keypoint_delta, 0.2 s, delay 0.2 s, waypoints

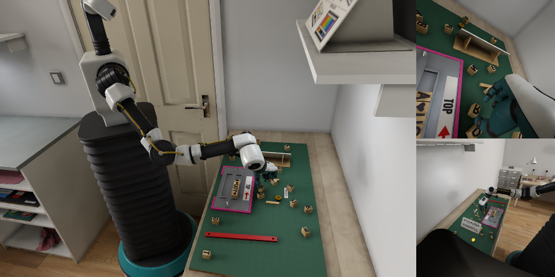R 163 727 809, 0 100 0, 64 0 77, 17, tips 15 24 124, 15 69 125, 6 43 74, -10 41 66, -21 39 59. Base. Camera 789, -4 52 85, 100 9 0

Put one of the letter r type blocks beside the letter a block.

R498516501496500499502499505t500501500i500498500m500500500r500500499l500500500 B500500500
